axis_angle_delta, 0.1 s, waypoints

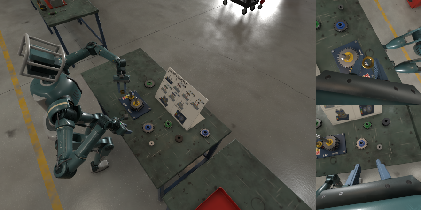R 345 -417 240, 49 9 -87, 19 -98 0, 45. L 430 -78 206, -25 -43 -87, -87 50 1, 32. Base. Camera 269 -994 1213, 27 54 -80, 89 -45 -1

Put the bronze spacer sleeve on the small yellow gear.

right position: -0.1 0.0 0.0; rotation: -0.09 -0.99 -0.08 0.1
left position: 0.0 0.1 0.0; rotation: 0.26 0.09 0.96 0.6; gripper: 0.0
base: 2.2 -1.2 3.2
